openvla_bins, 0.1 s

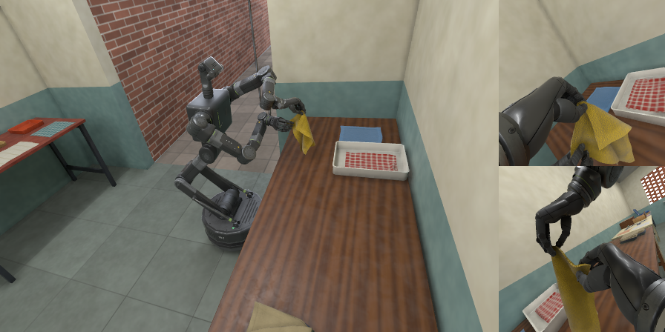R 251 -252 1596, 94 24 -24, -29 20 -94, 0, tips 17 46 120, 21 60 125, 4 58 123, -12 58 122, -28 60 109. L 295 -297 1522, 63 59 50, -70 71 3, 0, tips 17 -50 121, 18 -63 127, 2 -53 125, -13 -49 122, -28 -51 109. Base. Camera 986, -13 -80 -58

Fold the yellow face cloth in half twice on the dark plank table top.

129 128 128 128 128 128 0 128 128 128 128 128 128 128 126 128 128 127 128 128 127 128 128 128 128 128 128 128 0 128 128 128 128 128 128 128 128 128 128 128 128 128 128 128 128 128 128
